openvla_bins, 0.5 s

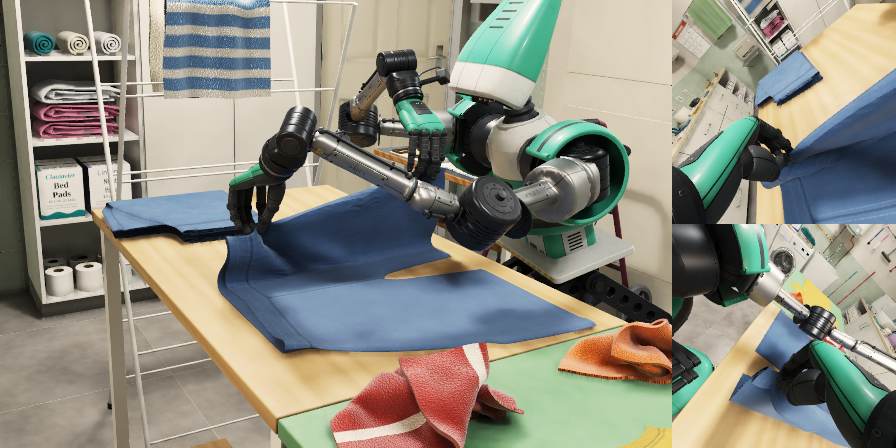R 175 -102 1426, -3 96 29, 46 26 -85, 0, tips 18 49 121, 17 62 127, 4 53 124, -12 51 122, -28 52 109. L -125 8 1268, -8 94 34, 60 32 -73, 0, tips 13 -50 120, 24 -55 125, 4 -58 126, -12 -51 122, -28 -53 109. Base. Camera 478, 3 -96 -29

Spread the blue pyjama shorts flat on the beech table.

128 128 128 128 128 128 0 128 128 128 128 128 128 128 128 128 128 128 128 128 128 128 128 128 128 128 128 128 0 128 128 128 128 128 128 128 128 128 128 128 128 128 128 128 106 214 122
